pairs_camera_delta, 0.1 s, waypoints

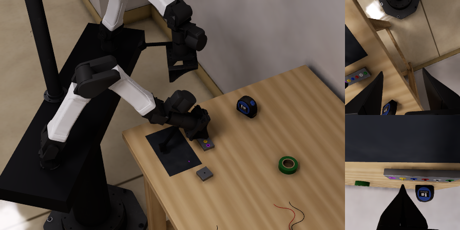R 112 75 1957, 80 24 56, -25 -70 67, 0. L -7 -150 2028, 6 69 72, -8 -71 70, 75. Camera 1497, -3 -69 -72

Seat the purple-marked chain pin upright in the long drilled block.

R: position x=+6 y=+4 z=+7 rotation rx=-1.6 ry=-4.8 rz=+4.4 | L: position x=+0 y=+0 z=+0 rotation rx=+0.0 ry=+0.1 rz=+0.1
